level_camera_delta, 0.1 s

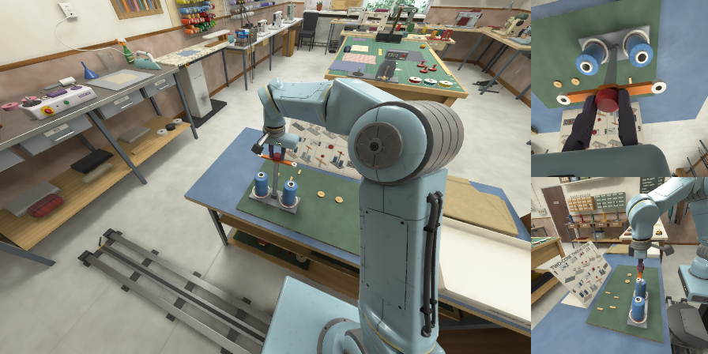R 26 403 472, 0 100 0, -94 0 35, 29. Base. Head 23 48. Camera 676, 0 74 67, 100 0 0

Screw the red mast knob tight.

R504500506500556500471 B500500500
